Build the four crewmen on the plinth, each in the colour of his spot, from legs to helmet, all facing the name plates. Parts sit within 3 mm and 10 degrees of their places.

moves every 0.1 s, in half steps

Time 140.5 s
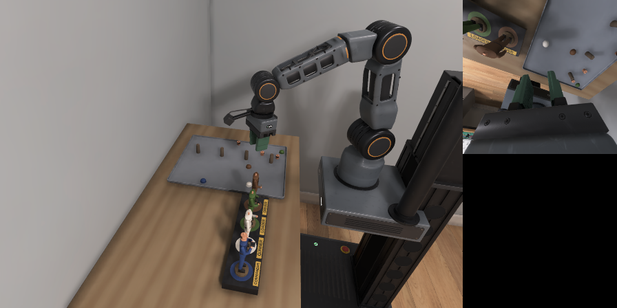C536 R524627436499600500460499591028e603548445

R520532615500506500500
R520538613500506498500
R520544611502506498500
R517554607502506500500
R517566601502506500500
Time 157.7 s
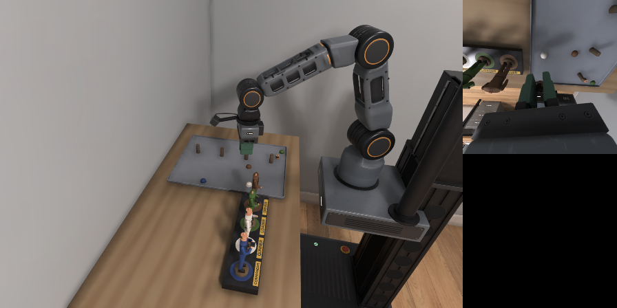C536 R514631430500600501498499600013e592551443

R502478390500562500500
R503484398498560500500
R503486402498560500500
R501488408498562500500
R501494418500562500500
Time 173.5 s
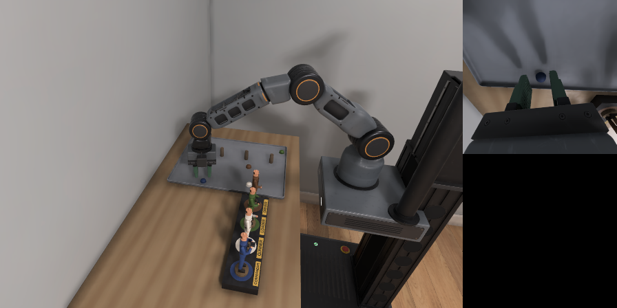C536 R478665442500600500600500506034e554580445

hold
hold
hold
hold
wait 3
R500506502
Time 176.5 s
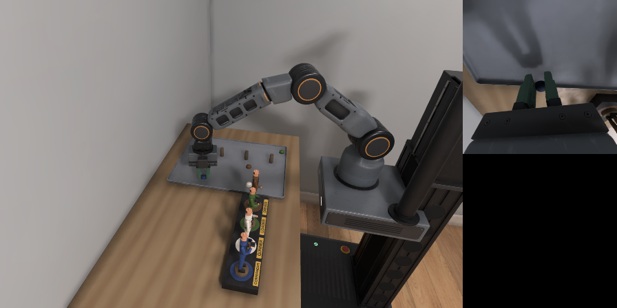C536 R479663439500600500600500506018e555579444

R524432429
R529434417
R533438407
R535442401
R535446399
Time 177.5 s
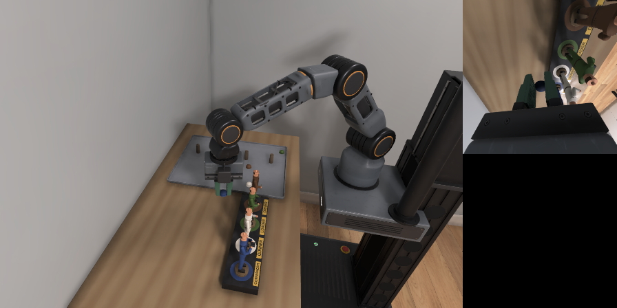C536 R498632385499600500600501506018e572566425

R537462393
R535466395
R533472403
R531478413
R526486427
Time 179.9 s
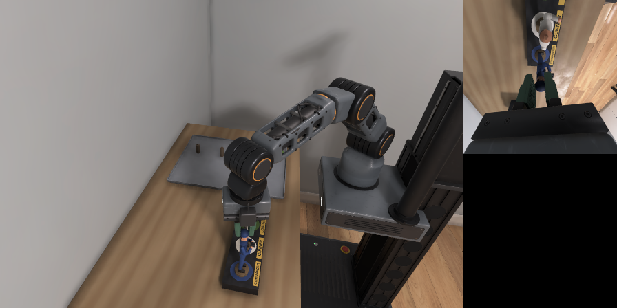C536 R510630352500600502600499506018e573575407

R500506500
hold
hold
hold
R500500502
hold
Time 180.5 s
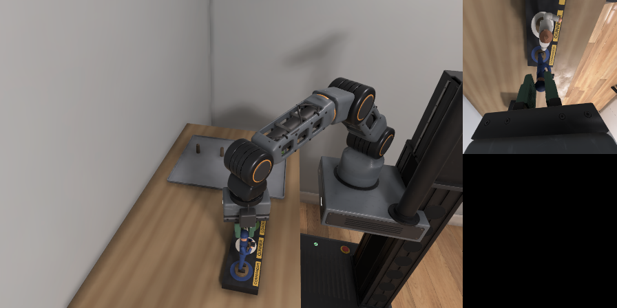C536 R510631352500600501600500506018e573575407

hold
hold
R500500500500500500516
hold
hold
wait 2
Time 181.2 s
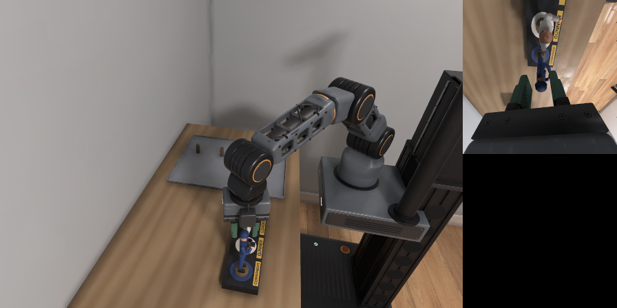C536 R510631352500600501600499506034e573575407

hold
R500490500
R500472500
R502454512500502500500
R505442534500504500500
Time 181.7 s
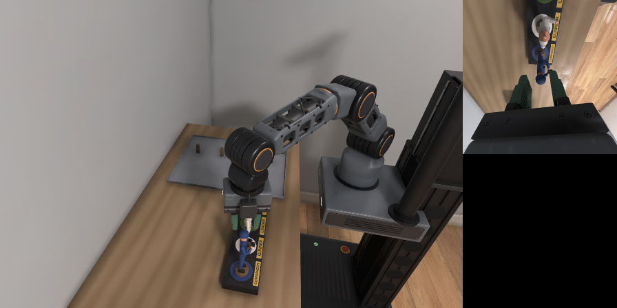C536 R510623354500600501600500505034e573574408

R506442562500506500500
R509454590500508500500
R513472608500510500500
R516486616500510500500
R514498616500510500500
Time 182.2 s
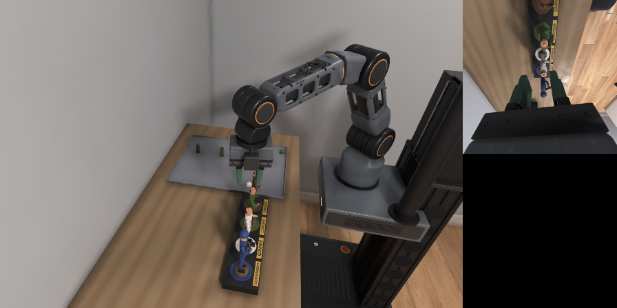C536 R513615381500600501600500496034e583559424

R514508616500508500500
R514518616500506500500
R514528614500508500500
R514540610502508500500
R511550606502508500500
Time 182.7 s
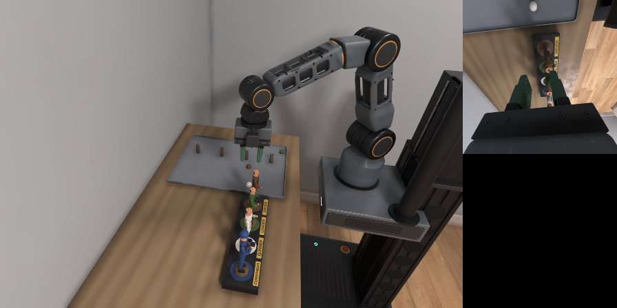C536 R517622412500600501599500489034e593551438

R511560600500508500500
R511572592500506500500
R511582580502506500500
R508594568502508500500
R506598552500506500500
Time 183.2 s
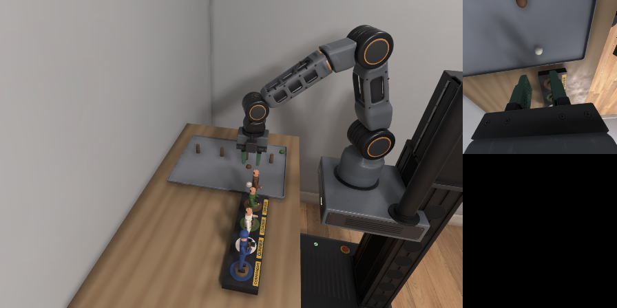C536 R519645435500600500598500482034e592551443

R505594534500504500500
R505584520
R502570510
R500552506
R500532502
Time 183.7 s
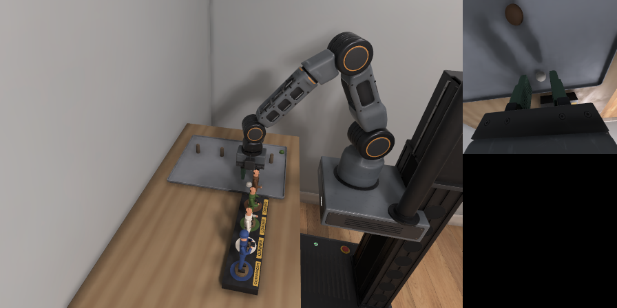C536 R520665439501600500598499481034e581556444

R500516500
hold
R500500500500502500500
hold
hold
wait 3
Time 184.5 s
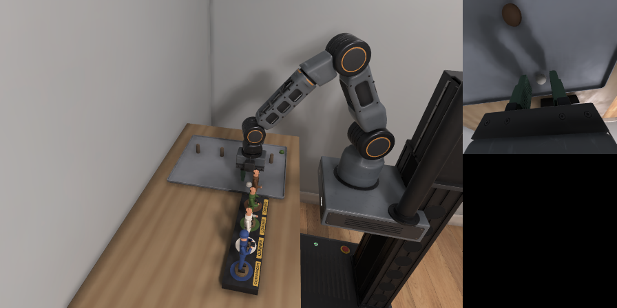C536 R519666439500600500598500480034e579557444

R500506500
R500510500
R500514500
R500514500
R500514500
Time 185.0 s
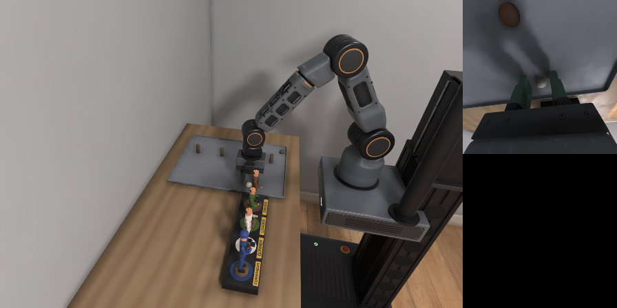C536 R519669439500600500598500480034e578558444

R500512500
R500506500
R500504500
hold
hold
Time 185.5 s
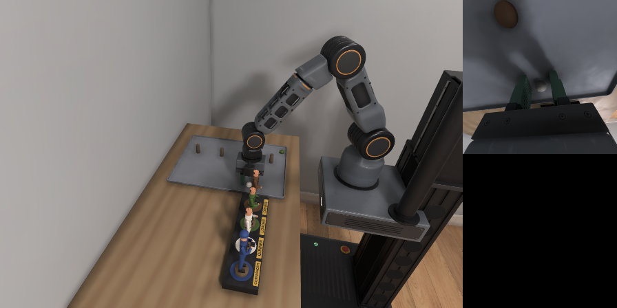C536 R519671439500600500598500480034e576559444

hold
R500500500500500502465
hold
hold
hold
hold
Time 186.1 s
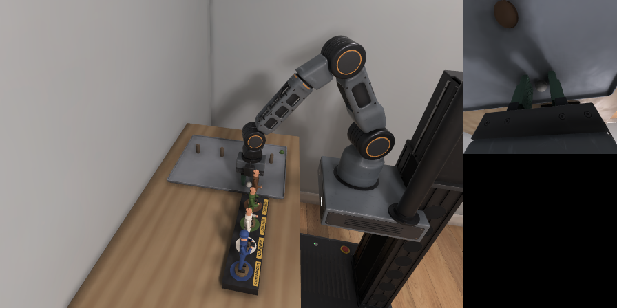C536 R519671439500600500598500480026e577559444

hold
hold
hold
R500488500
R500470500
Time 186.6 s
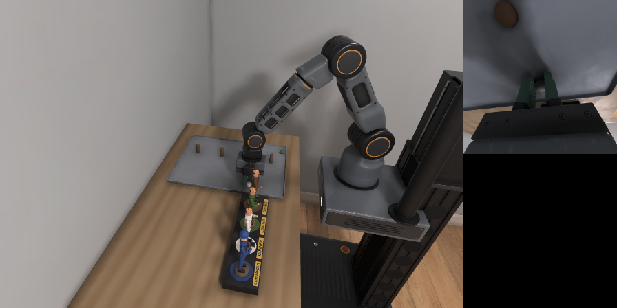C536 R519670439500600500598500480018e577558444

R500444496
R500420490
R497402478
R495394466500498498500
R494394450
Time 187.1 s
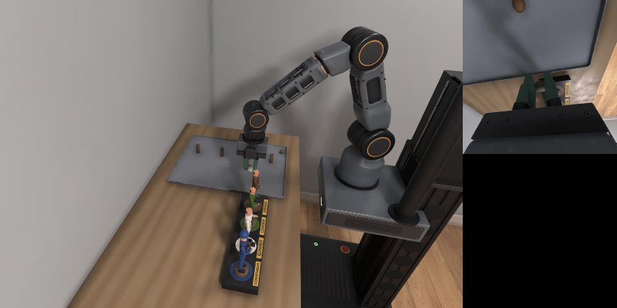C536 R519647434499600500598501481018e590552443

R494404434
R491414420
R491426408
R491440398
R488454390
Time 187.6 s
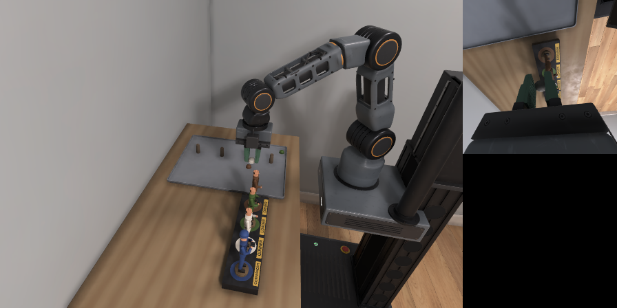C536 R517624412500600501598500481018e594551438

R488466386
R490480384
R490494386
R491508394
R491520414498502500500
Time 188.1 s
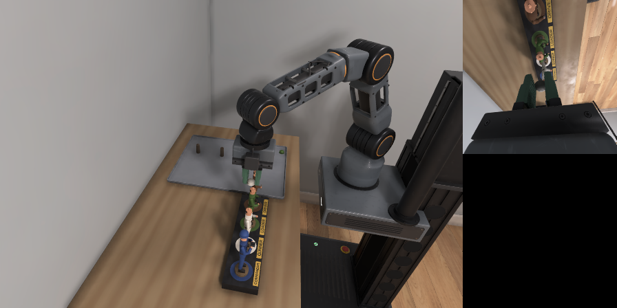C536 R515619380500600501598500481018e585557425

R494532440
R497534464
R497528484
R500518498
hold
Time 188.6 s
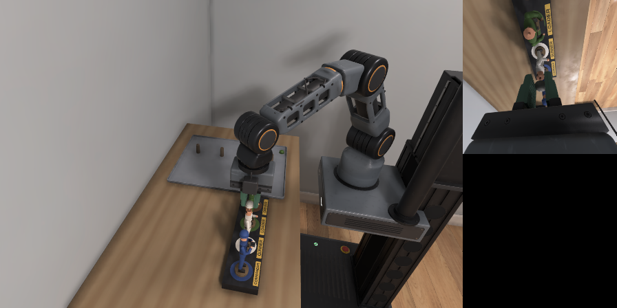C536 R514626371500600500598500480018e581561420

hold
hold
R498500500
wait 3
R500504502502500500500
R498508502
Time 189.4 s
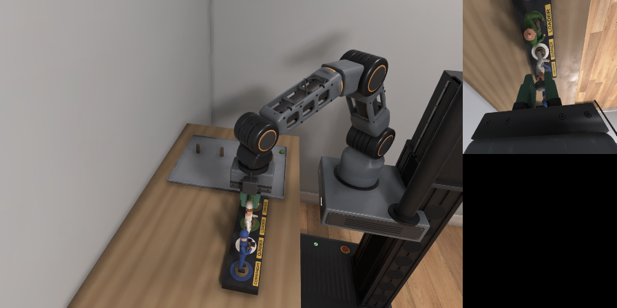C536 R514627371500600500598500480018e581561420

R500512500502500500500
R500512500
R500510500
R500508500
R500506500
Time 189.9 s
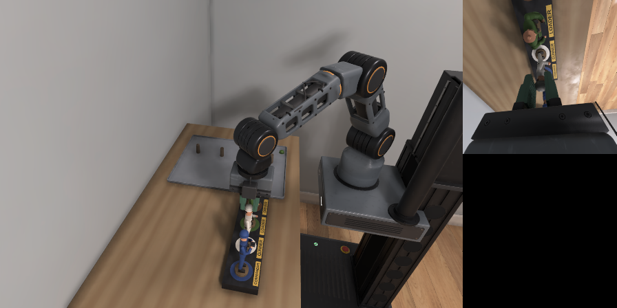C536 R514630371500600501598500480018e580562419

R500506500
R500506502
R500504502
hold
hold
R500500500
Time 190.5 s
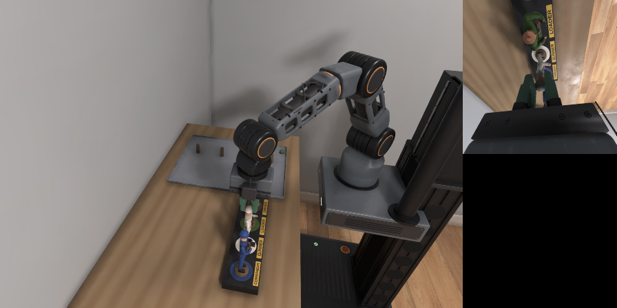C536 R514631371500600501598500480018e580562419

hold
hold
hold
R500500500500500500516
hold
hold
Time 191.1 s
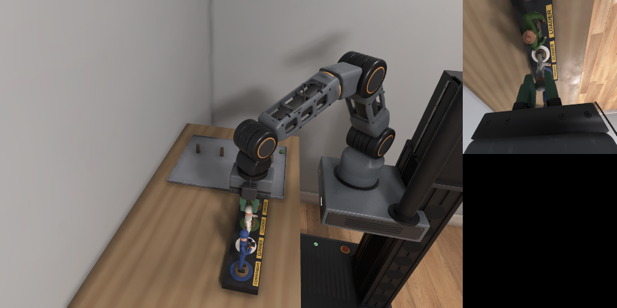C536 R514631371500600501598500480019e580562419

hold
hold
hold
R500492500
R500476500
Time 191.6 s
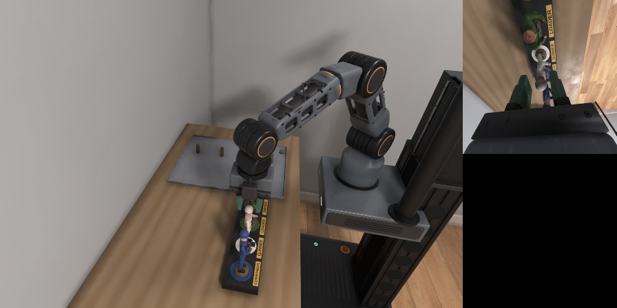C536 R514629371500600501598500480034e580562419

R504468510500494500500
R509472526500486500500
R516478550500474500500
R526484575500460500500
R533490597500454500500
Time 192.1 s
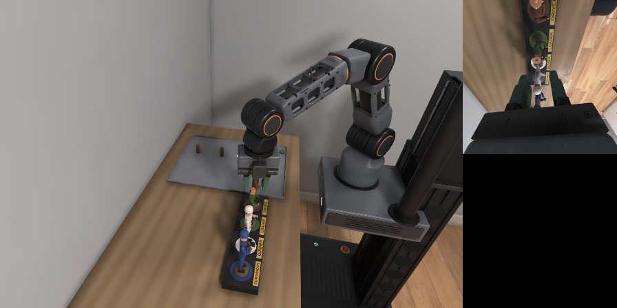C536 R518623385499600501600501505034e587556427

R538494609500456500500
R538498611500458500500
R540502613500460500500
R540506615500462498500
R540510615500464498500
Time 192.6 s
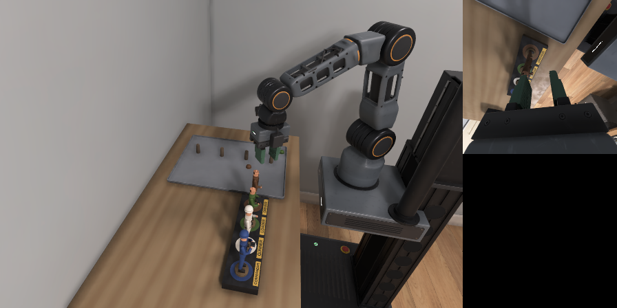C536 R529624416500600500591500542034e603548441

R538512613502466500500
R538516613502466500500
R538520613502466500500
R538522615500466500500
R538526611500466500500
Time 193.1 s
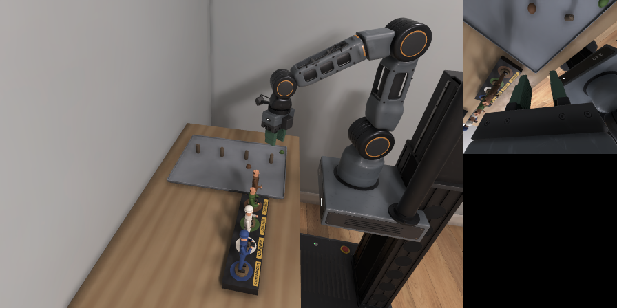C536 R539629447499600500572501569034e617547447

R538532611502464500500
R538540609502464500500
R535546607502462498500
R533554601502460498500
R533566597502458500500
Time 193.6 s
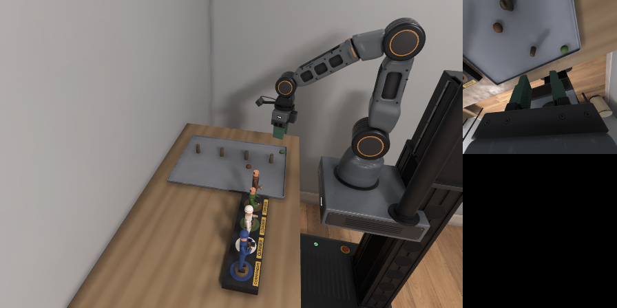C536 R549642476500600500542500591034e616547448

R529576583502460500500
R522582565502466500500
R513580544502476500500
R507568524502488500500
R502552512
